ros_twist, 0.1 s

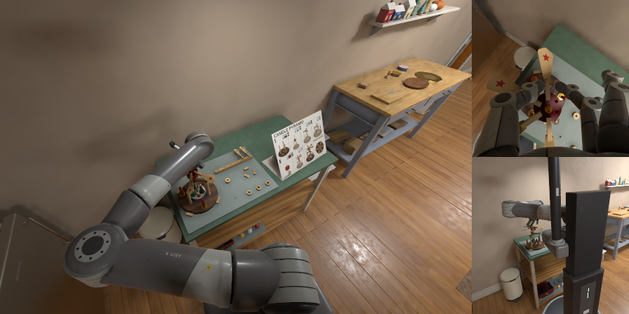R 650 150 256, 49 26 -83, 63 -76 13, 19, tips 0 -24 175, 30 102 173, 0 19 178, -30 102 173. Base. Camera 15 129 954, 64 -24 -73, -35 -94 0

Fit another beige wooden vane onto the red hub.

twist: {linear: {x: 0.026, y: -0.050, z: 0.082}, angular: {x: -0.08, y: 0.04, z: -0.19}}
gripper: {position: 0.026}
thumb: {thumb_x: 0.000, thumb_y: 0.022, thumb_z: 0.001}
index: {index_x: 0.000, index_y: 0.041, index_z: -0.028}
middle: {middle_x: 0.000, middle_y: 0.000, middle_z: 0.000}
ring: {ring_x: 0.000, ring_y: 0.026, ring_z: -0.029}
cmd_vel: {linear: {x: 0.000, y: 0.000}, angular: {z: 0.00}}
